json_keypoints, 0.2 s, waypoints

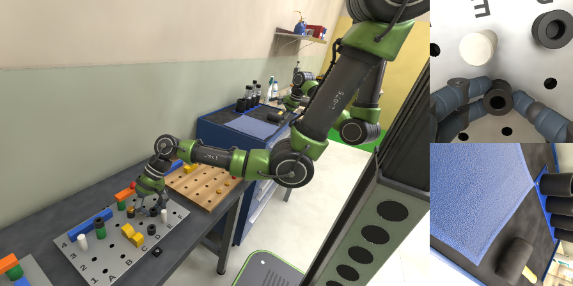R 382 -395 1094, 65 -37 -67, 58 -34 74, 126, tips 0 -75 146, 12 74 147, -12 74 147. L 483 400 895, -1 -3 -100, 26 96 -3, 16, tips 0 16 145, 12 -17 146, -12 -17 146. Base. Camera 80 728 1439, 45 -76 -47, -82 -56 11
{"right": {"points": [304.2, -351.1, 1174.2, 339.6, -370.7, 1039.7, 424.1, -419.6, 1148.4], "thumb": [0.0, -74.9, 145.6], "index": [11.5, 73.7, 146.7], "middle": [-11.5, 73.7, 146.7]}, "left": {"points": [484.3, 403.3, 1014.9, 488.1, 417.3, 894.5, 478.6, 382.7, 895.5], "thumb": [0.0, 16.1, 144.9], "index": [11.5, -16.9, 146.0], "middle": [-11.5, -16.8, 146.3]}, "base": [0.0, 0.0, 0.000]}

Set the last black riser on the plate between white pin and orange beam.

{"right": {"points": [304.7, -350.7, 1174.2, 340.0, -370.3, 1039.7, 424.5, -419.3, 1148.4], "thumb": [0.0, -74.8, 145.6], "index": [11.5, 73.6, 146.8], "middle": [-11.5, 73.6, 146.8]}, "left": {"points": [484.3, 403.2, 1016.4, 488.7, 419.3, 895.9, 478.0, 380.5, 897.1], "thumb": [0.0, 19.0, 145.1], "index": [11.5, -19.8, 146.3], "middle": [-11.5, -19.6, 146.6]}, "base": [0.2, 0.0, 0.000]}
